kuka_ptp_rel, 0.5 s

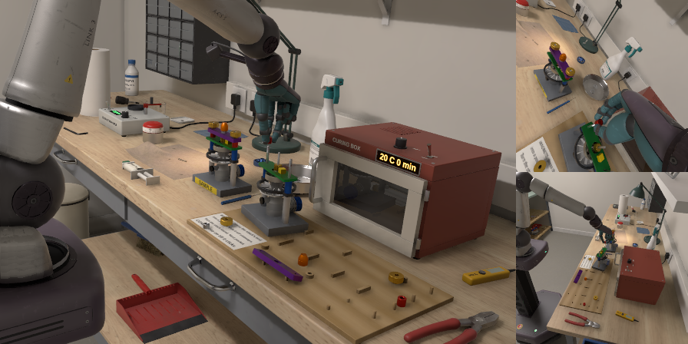R joints -5 19 7 95 17 30 -30, 583 149 181, 1 1 -100, 88 48 1, 5, tips 15 36 124, 23 56 125, 6 56 125, -11 43 56, -22 42 51. Torso joints 666. Base. Camera -97 -702 456, 58 75 -31, 80 -59 7

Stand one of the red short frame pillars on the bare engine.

PTP_REL {A1 0.15, A2 0.38, A3 0.18, A4 0.37, A5 0.22, A6 -0.72, A7 -0.36}
GRIP(0.0)
